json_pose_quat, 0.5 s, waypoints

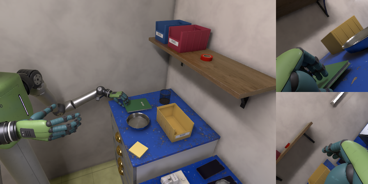R 466 -114 435, 36 93 -11, 93 -36 1, 96, tips 15 -12 123, 21 106 124, 4 106 125, -13 107 122, -28 104 102. L 539 479 33, 67 -13 -73, -72 13 -68, 24, tips 15 -21 126, 21 -60 125, 4 -61 126, -13 -57 122, -27 -56 109. Camera 773 -518 800, -11 83 -54, 99 14 1
{"right": {"position": [0.466, -0.114, 0.435], "rotation": [0.375, -0.612, -0.424, -0.553], "gripper": 0.096, "thumb": [0.015, -0.012, 0.123], "index": [0.021, 0.106, 0.124], "middle": [0.004, 0.106, 0.125], "ring": [-0.013, 0.107, 0.122], "little": [-0.028, 0.104, 0.102]}, "left": {"position": [0.539, 0.479, 0.033], "rotation": [0.233, -0.595, 0.715, -0.284], "gripper": 0.024, "thumb": [0.015, -0.021, 0.126], "index": [0.021, -0.060, 0.125], "middle": [0.004, -0.061, 0.126], "ring": [-0.013, -0.057, 0.122], "little": [-0.027, -0.056, 0.109]}}

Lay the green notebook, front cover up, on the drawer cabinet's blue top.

{"right": {"position": [0.466, -0.115, 0.435]}, "left": {"position": [0.516, 0.483, 0.035], "rotation": [0.231, -0.595, 0.717, -0.280], "gripper": 0.051, "thumb": [0.015, -0.013, 0.124], "index": [0.021, -0.079, 0.125], "middle": [0.004, -0.080, 0.125], "ring": [-0.012, -0.080, 0.122], "little": [-0.027, -0.082, 0.109]}}
